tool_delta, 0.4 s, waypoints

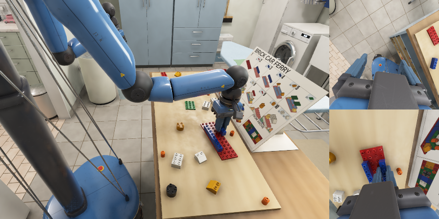R 237 484 518, 0 100 0, 97 0 23, 14. L -257 372 1057, 14 98 16, 81 -2 -58, 94. Base. Camera 531, 1 61 79, 100 -2 0

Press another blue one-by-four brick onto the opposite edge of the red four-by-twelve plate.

R500500506500500500486 L500500500
